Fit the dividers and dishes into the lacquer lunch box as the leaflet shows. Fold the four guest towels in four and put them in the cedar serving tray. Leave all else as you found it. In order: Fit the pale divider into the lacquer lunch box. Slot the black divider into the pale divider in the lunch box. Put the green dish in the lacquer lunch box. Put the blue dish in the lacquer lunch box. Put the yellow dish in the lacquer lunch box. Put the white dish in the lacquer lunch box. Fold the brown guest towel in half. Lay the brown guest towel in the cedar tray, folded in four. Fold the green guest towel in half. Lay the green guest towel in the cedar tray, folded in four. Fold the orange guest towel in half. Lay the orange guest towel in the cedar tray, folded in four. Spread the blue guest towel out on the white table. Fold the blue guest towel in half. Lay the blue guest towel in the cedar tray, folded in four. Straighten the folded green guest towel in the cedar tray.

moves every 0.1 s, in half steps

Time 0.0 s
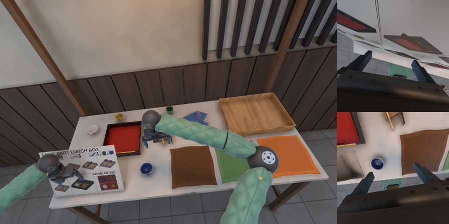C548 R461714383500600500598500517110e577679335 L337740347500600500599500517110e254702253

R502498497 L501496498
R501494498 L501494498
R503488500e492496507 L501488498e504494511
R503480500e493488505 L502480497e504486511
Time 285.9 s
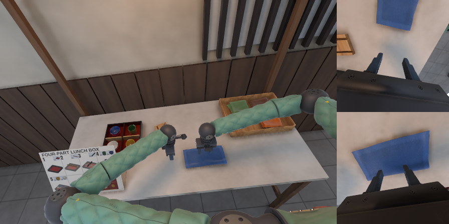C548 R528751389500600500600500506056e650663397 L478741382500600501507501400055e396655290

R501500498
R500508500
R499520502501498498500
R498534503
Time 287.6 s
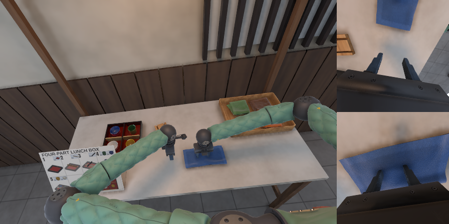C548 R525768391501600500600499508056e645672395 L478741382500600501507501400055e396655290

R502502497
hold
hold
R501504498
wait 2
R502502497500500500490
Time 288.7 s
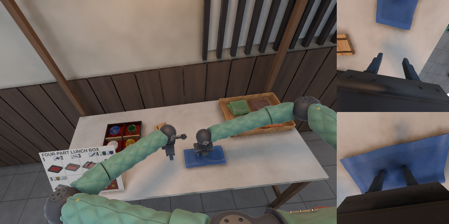C548 R525768391500600500600500508049e645672395 L477741382500600501507501400055e396655290

R502504497502500501490
R502502497500500500490
hold
R502504497500500500494
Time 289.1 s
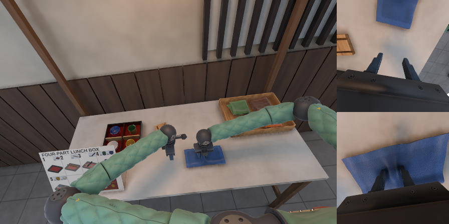C548 R525768391500600500600500508033e645672395 L478741382500600501507501400055e396655290

hold
R502504497500500500492
hold
R502502497500500500493
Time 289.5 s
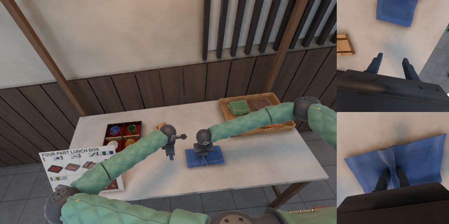C548 R525768391500600500600500508020e645672395 L478741382500600501507501400055e396655290

hold
R504504498500500500492
hold
R502504497500500500494
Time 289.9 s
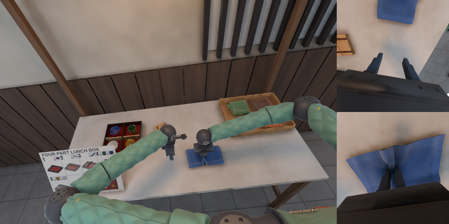C548 R525768391500600500600500508010e645672395 L478741382500600501507501400055e396655290

R502504497500500500494
R502504497500500500495
R502504497500500500495
hold
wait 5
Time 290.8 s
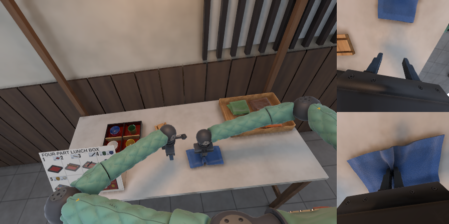C548 R525768391500600500600500508008e645672395 L478741382500600501507501400055e396655290

R502488497
R502478497
R502464497
R502448497
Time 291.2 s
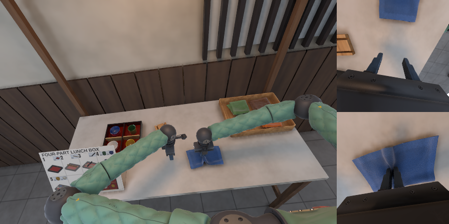C548 R525763391500600500600500508008e646670396 L477741382500600501507501400055e396655290

R502440497
R502440497
R503442500498498499500
R503442502
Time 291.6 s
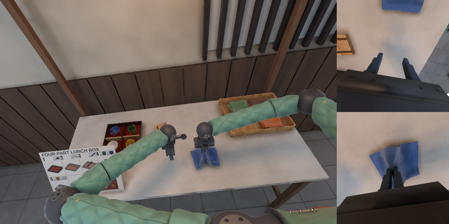C548 R525751391500600500600500509008e647663397 L478741382500600501507501400055e396655290

R506444505500500500500
R508442506
R511442511
R514446514500502500500
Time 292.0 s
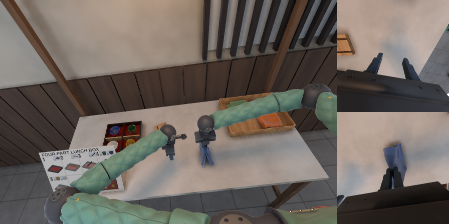C548 R527739394500600500600500508008e650657399 L478741382500600501507501400055e396655290

R515446517
R512450514
R511460511
R509472507500502500500
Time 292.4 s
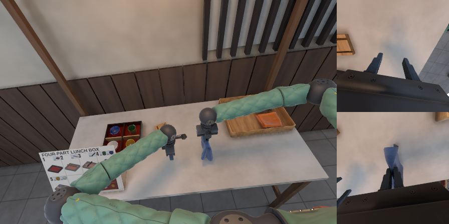C548 R529730397500600500600500508008e653651399 L478741382500600501507501400055e396655290

R505486504
hold
hold
hold
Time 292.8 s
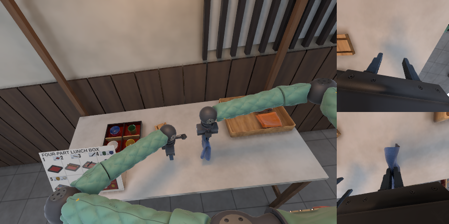C548 R529729397500600500600500507008e654650399 L477741382500600501507501400055e396655290

hold
hold
R502496497
hold
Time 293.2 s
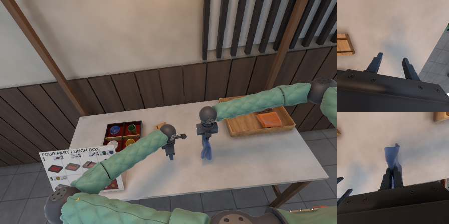C548 R529729397500600500600500507008e654650399 L478741382500600501507501400055e396655290

hold
hold
hold
hold
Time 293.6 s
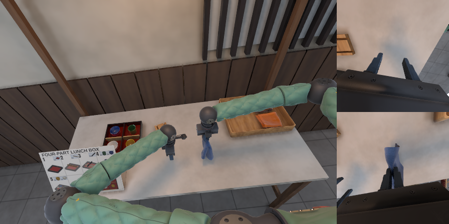C548 R529729397500600500600500507008e654650399 L478741382500600501507501400055e396655290

hold
hold
hold
hold
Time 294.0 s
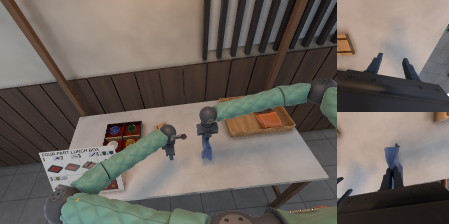C548 R529729397500600500600500507008e654650399 L478741382500600501507501400055e396655290

hold
hold
hold
hold
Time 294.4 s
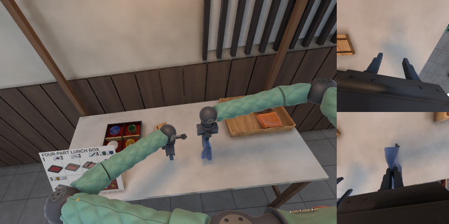C548 R529729397500600500600500507008e654650399 L478741382500600501507501400055e396655290

hold
hold
hold
L505496507496494502500
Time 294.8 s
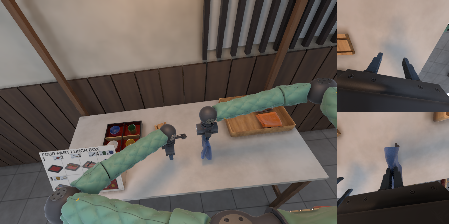C548 R529729397500600500600500507008e654650399 L477741382500600500507500400055e396655290

L505494517493486502497
L506494528490476503500
L508494535486470504500
L510494539485468506496
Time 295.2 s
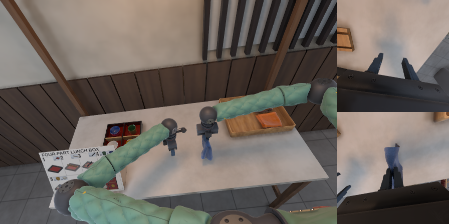C548 R529729397500600500600500507008e654650399 L479740389498600491525492403049e399658298

L510494539486468504495
L510494539486468504500
L509492537486468504500
L510492539485468506500
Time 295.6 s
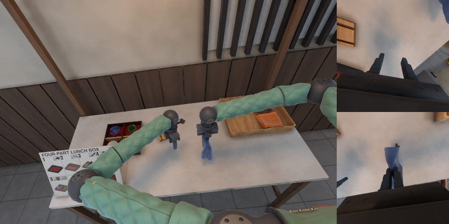C548 R529729397500600500600500507008e654650399 L480740398498598480548484414047e404662309

L510492539485468506495
L513494538486468504500
L514494537486468504500e532514556
L518494532486468504500
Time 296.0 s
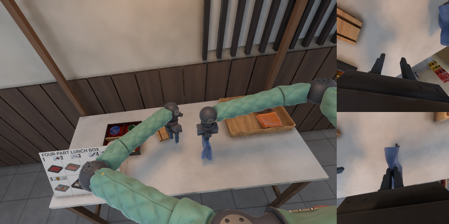C548 R529729397500600500600500507008e654650399 L483739406501595469567477430042e410665319

L522494533485468506496
L526498528484472510500
L530498526480476512500
L534498524478476515500
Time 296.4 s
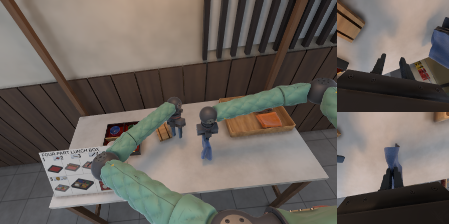C548 R529729397500600500600500507008e654650399 L488739413501590457582474448038e417668330

L537500524478478515497
L541500522478478515500e559504574
L542502521476476514500e559488577
L541498522479476514500e559482574
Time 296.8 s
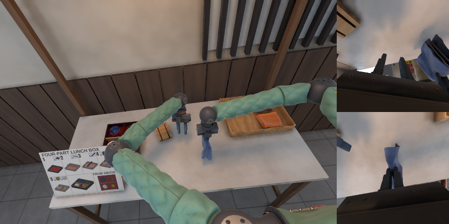C548 R529729397500600500600500507008e654650399 L496740418501582442592477468035e427668344

L542500521479476514496e563486572
L542500518478476515500e564486568
L542500515478478515500e565488564
L545498510478478515500e566488562
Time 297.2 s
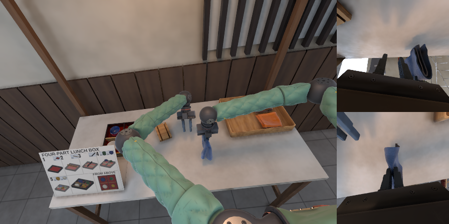C548 R529729397500600500600500507008e654650399 L505741422503571430598484488031e438664356

L552500505478478515497e565488556
L563504491479480517500e567484558
L570504479481482518500e567478558
L561504474485486516500e558480549
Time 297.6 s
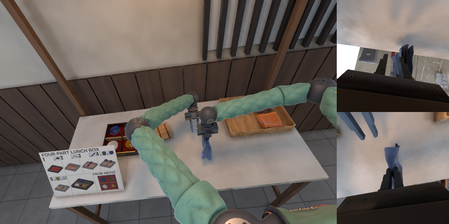C548 R529729397500600500600500507008e654650400 L518742420505560420600496504028e449658366

L540502481489490511500e542496528
L521500489
L507498495499498502500
hold
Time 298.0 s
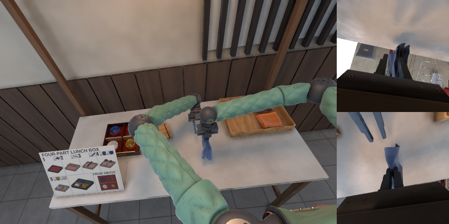C548 R529729397500600500600500507008e653650400 L522743418506557418600500507028e452656369

hold
hold
hold
L505500494
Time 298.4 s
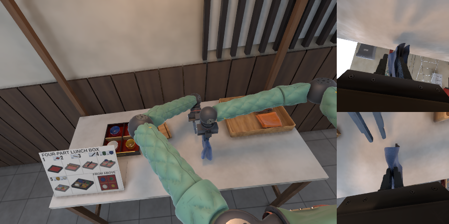C548 R529729397500600500600500507008e653650399 L522743418506557418600499507028e452656369

L506504489500500500497
L507508488
L508510486
L509512482
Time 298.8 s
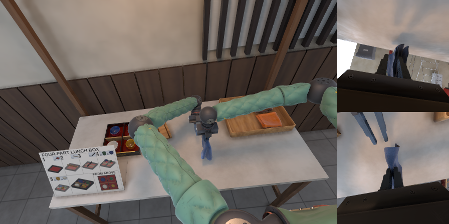C548 R529729397500600500600500507008e653650399 L523745416506557418600499507025e452658368

L509512482502500501497
L509512482
L511512483
L509512482
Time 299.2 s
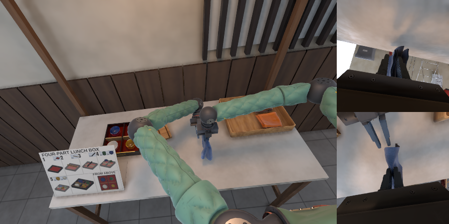C548 R529729397500600500600500507008e653650399 L525749412506558418600500507022e451660367

L508510481
L506510479
L505510478e512508507
L505508478e511508506
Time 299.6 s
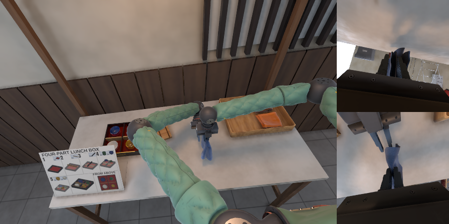C548 R529729397500600500600500507008e653650399 L526752408506558418600500507022e450660366

L503506480
L503508480
L503508480500500500497
L504506482500500500496
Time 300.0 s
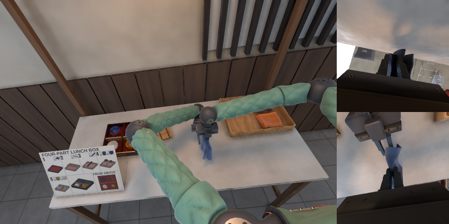C548 R529729397500600500600500507008e653650399 L526754404506557418600500507018e449661365

L501502488500500500508
L502500494500500500503
hold
hold
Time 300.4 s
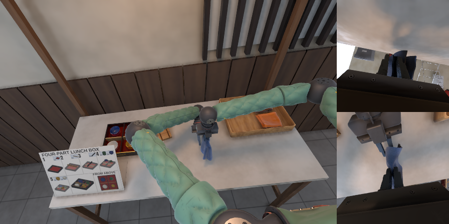C548 R529729397500600500600500507008e653650399 L526754403506557418600499507021e448662365

hold
hold
hold
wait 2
L502494501
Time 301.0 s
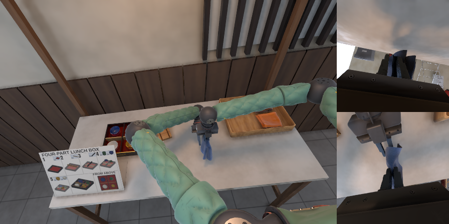C548 R529729397500600500600500507008e653650399 L526754403506557418600499507021e448662365

L501490506500500503500
L500486510
L500484513502500501505
L500484516500500500500
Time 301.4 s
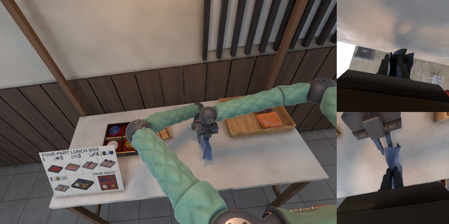C548 R529729397500600500600500507008e653650399 L526752406505558419600500507021e449661365

L502486517500500500509
L503490512
L503492505
L502494501
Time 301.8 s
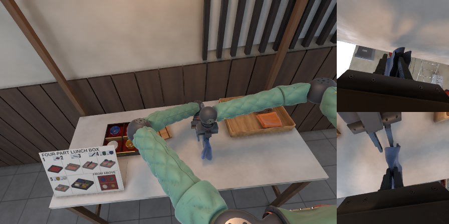C548 R529729397500600500600500507008e653650400 L526751409505558418600500507030e450660366

hold
hold
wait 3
L503498492499500502497
L503500487500502500494
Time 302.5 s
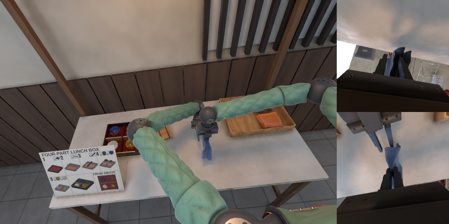C548 R529729397500600500600500507008e653650399 L526750409505557418600501507030e450660366

L502502481
L503504477500500500500
L504508475
L505508478e511508506
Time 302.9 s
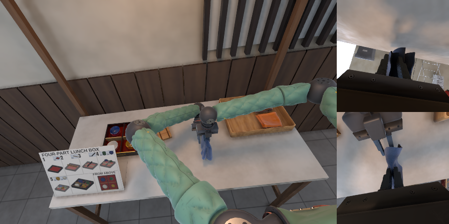C548 R529729397500600500600500507008e653650399 L526752404505557418600500506024e448661365

L504506482e511508506
L504502488
L502500491
hold
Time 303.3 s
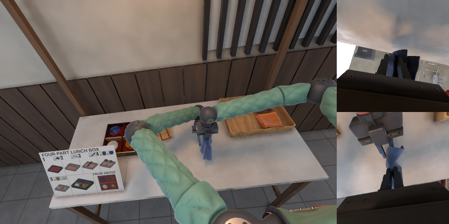C548 R529729397500600500600500507008e653650399 L526754402505557418600500506024e448661364

hold
L503496500500500500490
hold
hold
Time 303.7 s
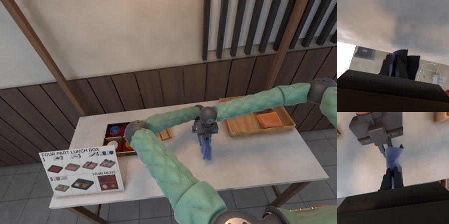C548 R529729397500600500600500507008e653650399 L526754402505557418600500506014e448661364

L501498498500500500497
hold
hold
L502496497500500500494
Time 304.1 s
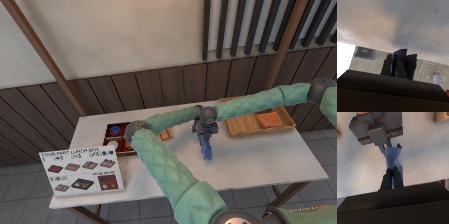C548 R529729397500600500600500507008e653650399 L526754402505557418600500506011e448662364

L502496497500500500494
hold
hold
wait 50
R500502497 L488496499
